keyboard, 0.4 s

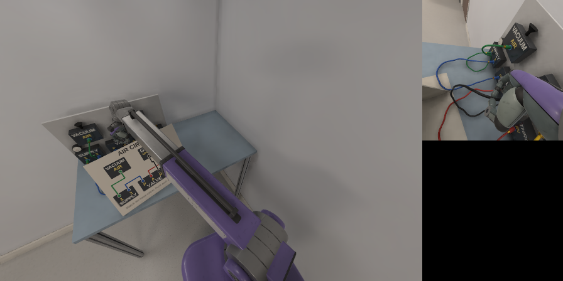R -462 584 538, 22 97 -13, -94 24 25, 0, tips 18 38 104, 20 55 104, 7 33 70, -8 28 64, -17 31 56. Base. Camera 775, 0 72 70, 100 0 0

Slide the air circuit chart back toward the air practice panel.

> d13 f13 w8 q8 l3
